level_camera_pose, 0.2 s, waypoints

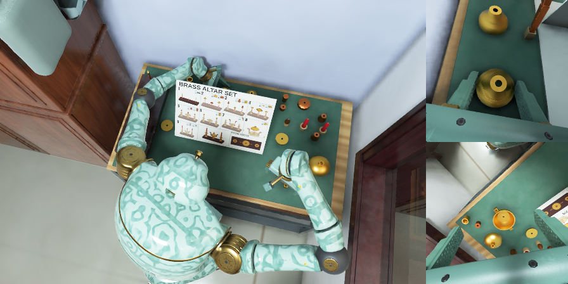R 213 1109 265, 0 100 0, -76 0 65, 110. L 26 1417 791, 66 71 -24, -34 -1 -94, 57. Base. Camera 1444, -2 94 35, 100 2 0
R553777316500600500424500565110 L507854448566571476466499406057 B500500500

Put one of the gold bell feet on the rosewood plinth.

L503846447567570476466500406047
